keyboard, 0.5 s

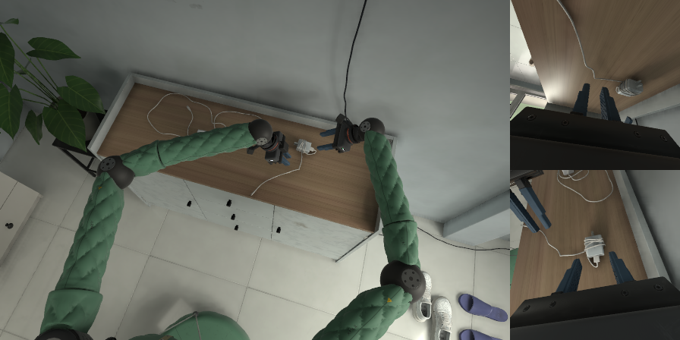R 236 1171 628, -69 70 19, 26 0 97, 51. L 96 1173 551, 49 87 -9, 17 0 99, 20. Camera 2011, -2 92 40, 100 2 0

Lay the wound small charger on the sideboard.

R> d18 r57 s5 L> a13 r56 w2
